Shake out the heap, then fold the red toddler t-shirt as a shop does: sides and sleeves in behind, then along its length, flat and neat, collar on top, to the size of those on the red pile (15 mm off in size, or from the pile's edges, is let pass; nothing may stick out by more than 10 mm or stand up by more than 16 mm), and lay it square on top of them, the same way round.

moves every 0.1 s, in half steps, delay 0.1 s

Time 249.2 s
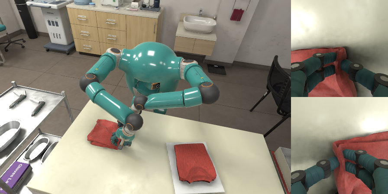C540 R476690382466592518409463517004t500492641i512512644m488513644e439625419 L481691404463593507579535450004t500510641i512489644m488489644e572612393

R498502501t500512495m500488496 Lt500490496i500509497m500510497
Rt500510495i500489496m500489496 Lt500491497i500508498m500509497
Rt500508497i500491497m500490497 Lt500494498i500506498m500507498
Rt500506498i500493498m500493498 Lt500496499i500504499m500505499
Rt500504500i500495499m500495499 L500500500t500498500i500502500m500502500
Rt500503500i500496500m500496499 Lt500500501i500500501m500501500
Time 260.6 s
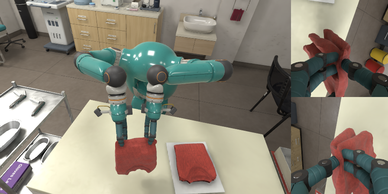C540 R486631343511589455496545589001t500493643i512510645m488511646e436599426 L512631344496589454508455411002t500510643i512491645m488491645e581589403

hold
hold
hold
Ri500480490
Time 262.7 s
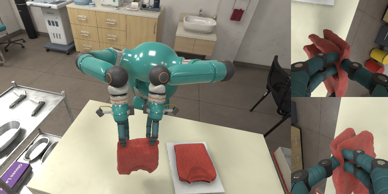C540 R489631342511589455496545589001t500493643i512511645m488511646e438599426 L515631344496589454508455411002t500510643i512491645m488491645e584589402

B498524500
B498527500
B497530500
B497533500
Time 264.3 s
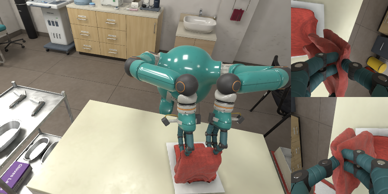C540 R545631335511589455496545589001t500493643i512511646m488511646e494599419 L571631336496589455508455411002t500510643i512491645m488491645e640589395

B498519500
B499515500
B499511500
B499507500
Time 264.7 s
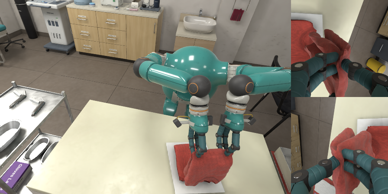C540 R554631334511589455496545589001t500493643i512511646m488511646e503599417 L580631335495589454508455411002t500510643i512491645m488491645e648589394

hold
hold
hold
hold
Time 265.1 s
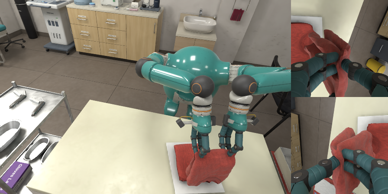C540 R555631334511589455496545589001t500493643i512511646m488511646e505599417 L582631335496589454508455411002t500510643i512491645m488491645e650589394

hold
hold
hold
hold
R500500500 L500500500
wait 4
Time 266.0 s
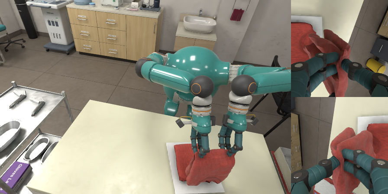C540 R555631333511589455496545589001t500493643i512511646m488511646e505599417 L581631335496589454508455411002t500510643i512491645m488491645e650589394

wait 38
R501506489 L501506489
R503512480 L503512480
R504516478 L504516478
R503516480 L503518480
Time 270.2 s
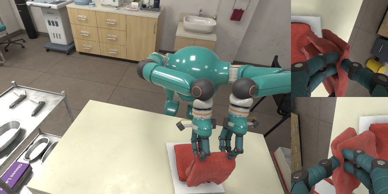C540 R556633331511589455496545589001t500493642i512511646m488511646e507600416 L582633332496589454508455411002t500510643i512491645m488491645e650590393

R502518487 L502518487
R501520489 L501520489
R500522492 L502524491
R500526494 L500526494
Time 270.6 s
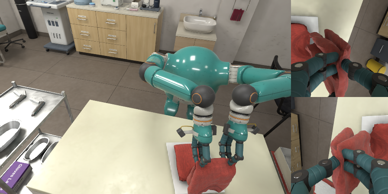C540 R556637328511589455496545589001t500493642i512511646m488511646e509602415 L582637330496589454508455411002t500510643i512491645m488491645e649592392

R499524498 L501522498
R500520500 L500520500
R500514506 L500514506
R498510515498500501500 L500510515498500501500
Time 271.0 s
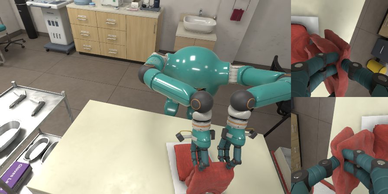C540 R556642327511589455496545589001t500493642i512511646m488511646e508605414 L582642329496589454508455411002t500510643i512491645m488491645e650594391

R496506524 L500506523
R497506528498500501500 L500506529498500501500
R497506528 L500506529498500501500
R497506528 L499506527
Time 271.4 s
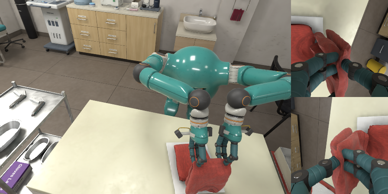C540 R556643333510588454496547588001t500493642i512511646m488511646e503604416 L582644334495588453508453412002t500510643i512491645m488491645e652594391

R497506526498500499500 L499506525498500499500
R498508523 L498506523
R498508523498500501500 L500506523
R496506524 L501508525498500501500
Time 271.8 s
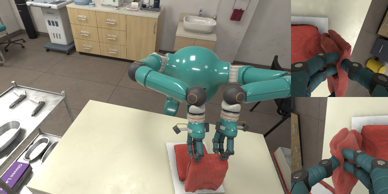C540 R555645338511587453496548588001t500493642i512511646m488511646e497604418 L581645340496587452508452413002t500510643i512491645m488491645e654594392

R499506525498500501500 L499508525e506490507
R498506523 L498506523498500499500
R496508524498500499500 L498504523
R498506521 L500506521498500501500
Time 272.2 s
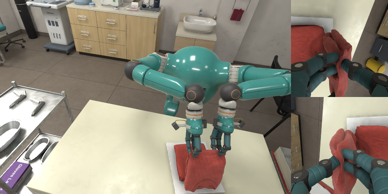C540 R555646343511587451496549587001t500493642i512511646m488511646e493604420 L581646345496587450508451413002t500510643i512491645m488491645e655592393

R499504513 L500504515
hold
R498500501
hold
hold
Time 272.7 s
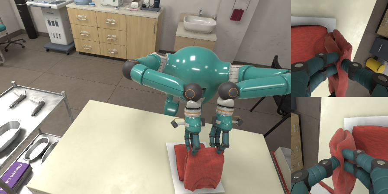C540 R555647346511586451496550587001t500493642i512511646m488511646e490604421 L581647348495586450508450414002t500510643i512491645m488491645e656592393

R500500500
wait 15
R498504509 L500506508
R497510520498500501500 L499510517498500499500
R496512522496500501500 L500512521
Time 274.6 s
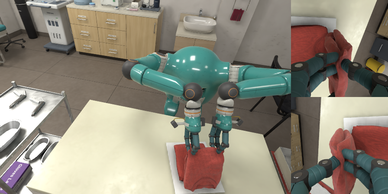C540 R555647346511586451496550587001t500493642i512511646m488511646e489604421 L581648348495586450508450414002t500510643i512491645m488491645e656592393

R498512521 L500512521498500499500
R497512520498502501500 L500512521
R497514520 L500512521498498501500
R497514520498500499500 L499514519
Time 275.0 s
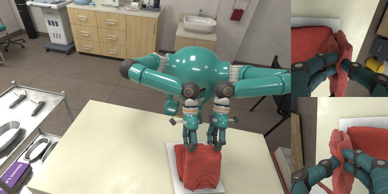C540 R554650351510585449497552585001t500493642i512511646m488511646e486604423 L581650353496585448507449415002t500510643i512491645m488491645e656592393

R497512520e486496510 L499514519498500499500
R497512520498500501500 L499514519496500499500
R497514520498500501500 L499514519
R497516520498500501500 L499516519
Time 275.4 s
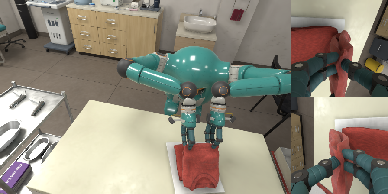C540 R554653355511584447497553585001t500493642i512511646m488511646e483604425 L580653357497584446508446416002t500510643i512491645m488491645e655592393

R497516518498500501500 L499516519498500499500
R499516517498500499500 L501516518
R499516519498500499500 L501516518498500501500
R497516520498500501500 L499516519498500501500
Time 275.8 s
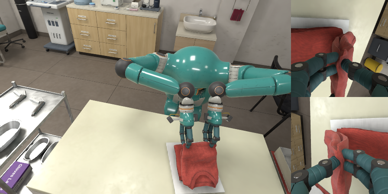C540 R554656359511583446497555584001t500493642i512511646m488511646e481605426 L580657361497583445508445417002t500510643i512491645m488491645e654593393

R497518518498500501500 L499516517
R499518517498500501500 L499516517498500499500
R499516517498500501500 L501518516e491500498
R499516517496500501500 L501516516496500501500e492498500
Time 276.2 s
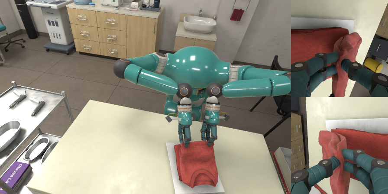C540 R553660363511582444497556583001t500493642i512511646m488511646e479607427 L580660365497582444507444418002t500510643i512491645m488491645e653593392

R498518515 L501516516496500501500
R496518516498500499500 L499518517
R498516515498500499500 L500518515498500499500
R499510511 L500510508
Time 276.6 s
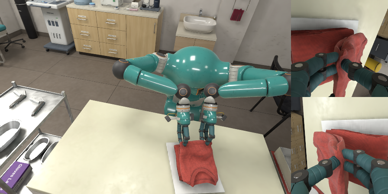C540 R553664367511581443497558581001t500493643i512511646m488511646e477609428 L579664369497581442508442419002t500510643i512491645m488491645e651594391

L501502504
hold
hold
hold
